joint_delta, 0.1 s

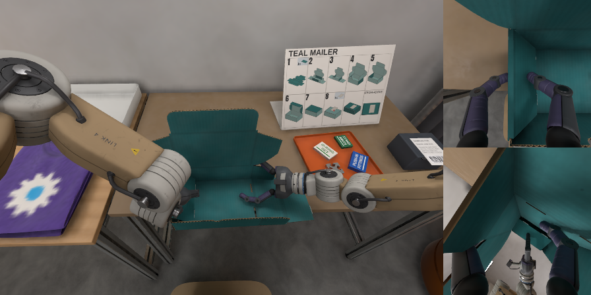R joints 64 36 -122 80 22 17 -59, 437 -83 39, 32 87 -38, -85 8 -53, 82, tips 0 -50 146, 0 49 147. L joints 93 -2 -125 112 -72 -39 -59, 383 115 58, 52 3 -85, 6 -100 1, 28, tips 0 25 145, 0 -19 145. Torso joints 532. Base. Head -1 49. Camera 95 -3 598, 65 -1 -76, -2 -100 0

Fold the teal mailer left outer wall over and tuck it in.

R496497493499500487483515t500501500i500516498 L471478465456506435498483t500494499i500514496 B500500500
